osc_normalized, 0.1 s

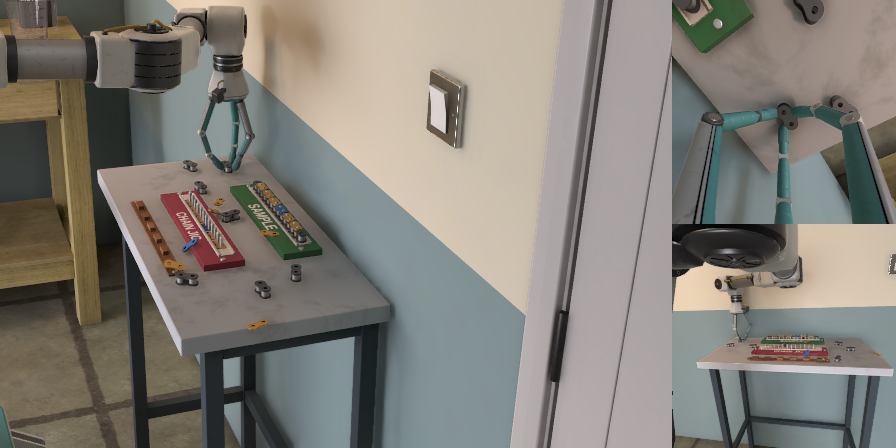R 651 58 16, 0 0 -100, -44 90 0, 19, tips 0 -16 199, 15 8 200, -13 7 199. Base. Camera 13 -1834 756, 39 83 -40, 91 -41 3

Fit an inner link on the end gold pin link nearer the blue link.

[-0.004, -0.004, 0.037, 0.000, 0.000, 0.000, 0.95, 0.000, 0.000, 0.000, 0.000, 0.000, 0.000, 0.000, 0.000, 0.000, 0.000, 0.000, 0.000]
